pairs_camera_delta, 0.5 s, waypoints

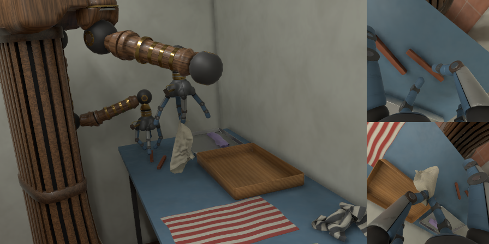R -4 -13 1664, 7 96 27, -25 -24 94, 0, tips 0 -9 180, 119 0 176, 0 11 180, -119 0 176. L -185 137 2084, 8 96 26, -99 10 -5, 36, tips 0 28 179, 146 0 158, 0 -27 179, -146 0 157. Base. Camera 725, -8 -96 -26

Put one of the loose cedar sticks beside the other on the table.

R: position x=+0 y=+0 z=+0 thumb thumb_x=+0 thumb_y=+9 thumb_z=-5 index index_x=+0 index_y=+0 index_z=+0 middle middle_x=+0 middle_y=-13 middle_z=-7 ring ring_x=+1 ring_y=+0 ring_z=+0 | L: position x=+7 y=+43 z=+12 rotation rx=+0.2 ry=-1.4 rz=-0.3 grip=+1 thumb thumb_x=+0 thumb_y=+0 thumb_z=+0 index index_x=+0 index_y=+0 index_z=+0 middle middle_x=+0 middle_y=+0 middle_z=+0 ring ring_x=+0 ring_y=+0 ring_z=+0 | base forward=+0 left=+0 turn_left=+0.0
